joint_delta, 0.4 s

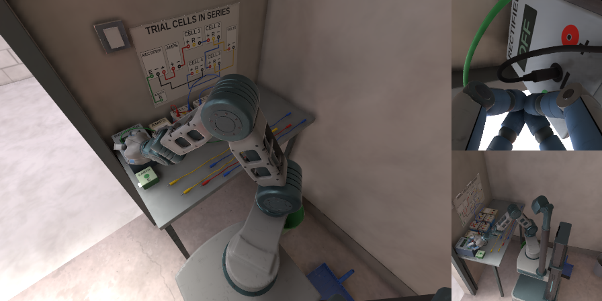R joints 61 -102 23 120 16 -22 -122, 614 158 135, 79 36 -49, -61 49 -63, 2, tips 0 -13 156, 8 0 154, 0 8 153, -13 0 156. Torso joints 529. Base. Head -34 50. Camera 4 120 696, 53 -36 -77, -56 -83 0

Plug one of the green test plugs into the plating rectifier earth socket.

R499501508501502492503498t500530478i464500467m500464467r543500461 B500500500
